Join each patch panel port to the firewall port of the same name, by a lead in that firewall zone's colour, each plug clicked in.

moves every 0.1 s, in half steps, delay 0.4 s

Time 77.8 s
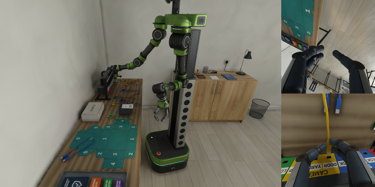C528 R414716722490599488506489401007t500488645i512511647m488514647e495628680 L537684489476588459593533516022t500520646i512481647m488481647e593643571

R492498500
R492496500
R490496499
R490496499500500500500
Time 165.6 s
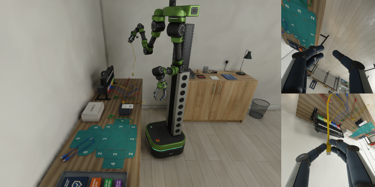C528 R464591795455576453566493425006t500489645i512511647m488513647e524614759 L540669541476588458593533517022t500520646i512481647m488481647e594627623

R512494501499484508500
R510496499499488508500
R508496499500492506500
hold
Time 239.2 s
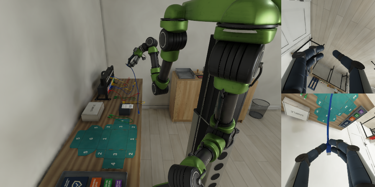C528 R479595544442571461555500417006t500488645i512510646m488513647e536626506 L537670305477588459593533518022t500520646i512481647m488481647e592628389

R502500502 B488457500
B487453500
B486449500
B485446500
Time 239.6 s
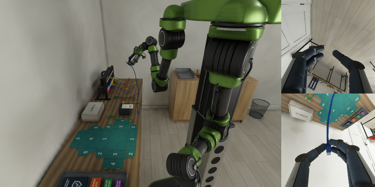C528 R480595557442571461555499417006t500488645i512510646m488513647e536626518 L538669317477588458593533518022t500520646i512481647m488481647e592628401

B484443500
B483440500
B483437500
B482435500
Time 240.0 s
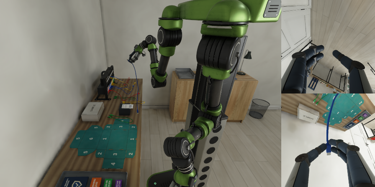C528 R480595577441571461555500417006t500488645i512510646m488513647e537626538 L538670337477588458593533518022t500520646i512481647m488481647e592628421

B482433500
B481432500
B481431500
B481432500
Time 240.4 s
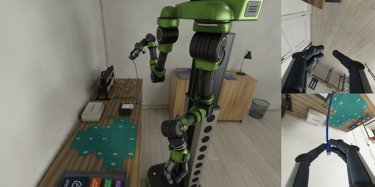C528 R480595603442571460555499417006t500488645i512510646m488513647e537626564 L538669363477588458593533518022t500520646i512481647m488481647e593628446

B481432500
B481432500
B482433500
B482434499
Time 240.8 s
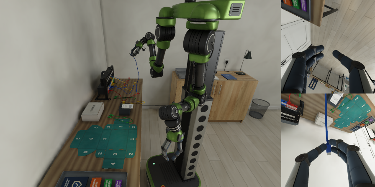C528 R481595633442571460555499417006t500488645i512510646m488513647e538626593 L539669393477588458593533518022t500520646i512481647m488481647e593628476

B483436499
B483439500
B484442500
B485445500
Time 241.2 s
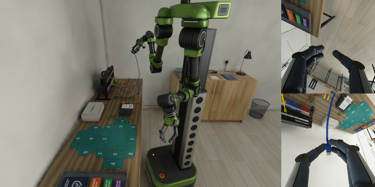C528 R481595662442571460556499417006t500488645i512510646m488513647e538626623 L539669423476588458593533518022t500520646i512481647m488481647e594628505

B486448500
B487452500
B488456500
B489461500
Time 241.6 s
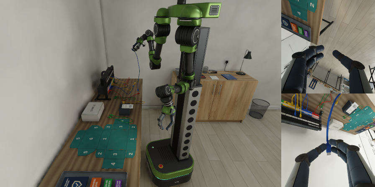C528 R482596690441571460555499417006t500488645i512510646m488513647e539626650 L539669450477588458593533518022t500520646i512481647m488481647e594628532

B490465500
B492470500
B493475500
B495481500
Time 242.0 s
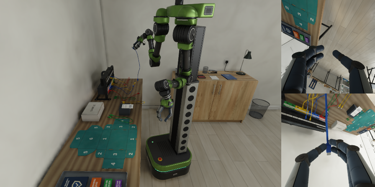C528 R482595711441571460555499417006t500488645i512510646m488513647e539626671 L540669471476588458593533518022t500520646i512481647m488481647e594628553

B496486500
B498491500
hold
hold
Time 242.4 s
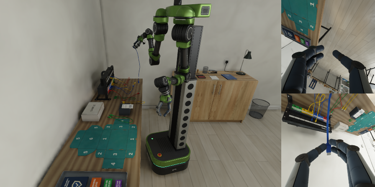C528 R482596724441571460555499417006t500488645i512510646m488513647e539626684 L540669485476588458593533518022t500520646i512481647m488481647e594628567

hold
hold
hold
hold
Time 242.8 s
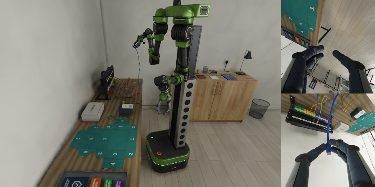C528 R482595729441571460555499417006t500488645i512510646m488513647e539626689 L540669489476588458593533518022t500520646i512481647m488481647e594628571

hold
hold
hold
hold
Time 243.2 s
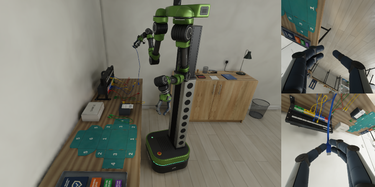C528 R482595728441571461555499417006t500488645i512510646m488513647e539626689 L540669488476588458593533518022t500520646i512481647m488481647e594628571

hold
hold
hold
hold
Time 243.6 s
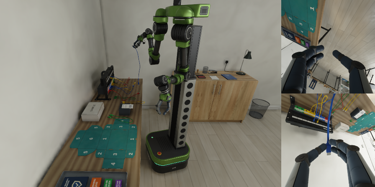C528 R482595728441571460555499417006t500488645i512510646m488513647e539626689 L540669489476588458593533518022t500520646i512481647m488481647e594628571

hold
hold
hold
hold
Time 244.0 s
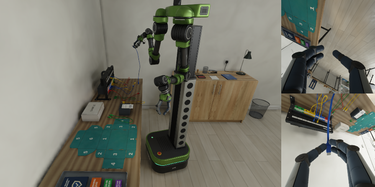C528 R482595728441571461555499417006t500488645i512510646m488513647e539626689 L540669489476588458593533518022t500520646i512481647m488481647e594628571

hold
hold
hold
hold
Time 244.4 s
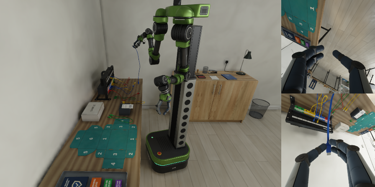C528 R482595728441571460555499417006t500488645i512510646m488513647e539626689 L540669489476588458593533518022t500520646i512481647m488481647e594628571

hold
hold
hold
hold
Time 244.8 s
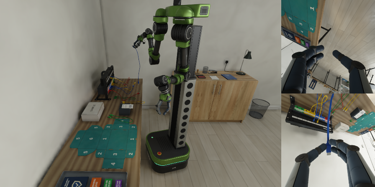C528 R482595728441571460555499417006t500488645i512510646m488513647e539626689 L540669489476588458593533518022t500520646i512481647m488481647e594628571

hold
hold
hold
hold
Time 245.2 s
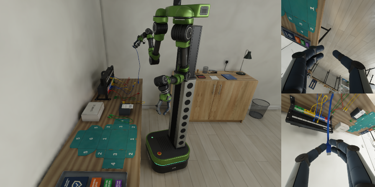C528 R482595728441571460555499417006t500488645i512510646m488513647e539626689 L540669489476588458593533518022t500520646i512481647m488481647e594628571

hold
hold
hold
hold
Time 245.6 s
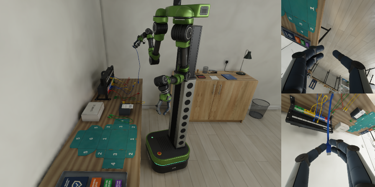C528 R482595728441571460555499417006t500488645i512510646m488513647e539626689 L540669489476588458593533518022t500520646i512481647m488481647e594628571

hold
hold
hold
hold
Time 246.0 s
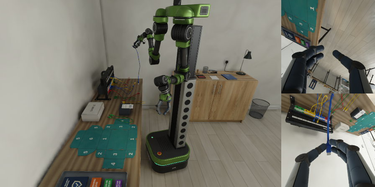C528 R482595728441571460555499417006t500488645i512510646m488513647e539626689 L540669489476588458593533518022t500520646i512481647m488481647e594628571

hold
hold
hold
R494514494498502500500
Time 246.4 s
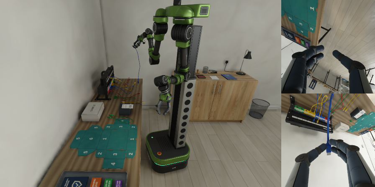C528 R482595728441571460555499417006t500488645i512510646m488513647e539626689 L540669489476588458593533518022t500520646i512481647m488481647e594628571

R485530489496504498500
R473554482492506495500
R462570477492508493500
R452592472493508491500
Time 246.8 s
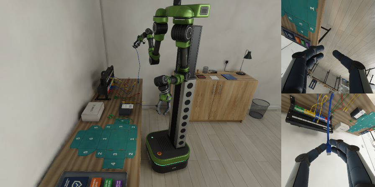C528 R482595728441571460555499417006t500488645i512510646m488513647e539626689 L540669489476588458593533518022t500520646i512481647m488481647e594628571

R442606468493510487500
R437616463495510484500
R433616459497508482500
R429616456504506478500
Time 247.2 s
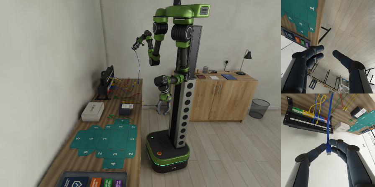C528 R479602726442571460553495415006t500488645i512510646m488513647e539628682 L540669489476588458593533518022t500520646i512481647m488481647e594628571

R427614452506504476500
R424610448512502477500
R420606446516500477500
R418604442520496475500
